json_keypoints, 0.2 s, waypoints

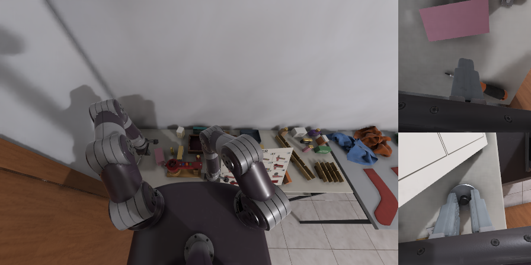R 251 -76 779, 0 0 -100, -99 10 0, 20. L 402 342 897, 0 0 -100, -100 1 0, 0. Base. Head 0 56. Camera 14 2 1727, 56 0 -83, 0 -100 0
{"right": {"points": [251.0, -76.5, 898.7, 271.0, -78.4, 778.7, 231.0, -74.3, 778.7]}, "left": {"points": [401.7, 342.5, 1017.1, 391.5, 342.1, 897.1, 411.5, 341.8, 897.1]}, "base": [0.0, 0.0, 0.000], "head": [-0.001, 0.978]}

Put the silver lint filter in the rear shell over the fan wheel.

{"right": {"points": [250.9, -75.7, 898.9, 265.2, -77.1, 778.9, 236.2, -74.1, 779.0]}, "left": {"points": [401.7, 342.3, 1017.1, 391.5, 342.0, 897.1, 411.5, 341.7, 897.1]}, "base": [0.1, 0.0, 0.000]}
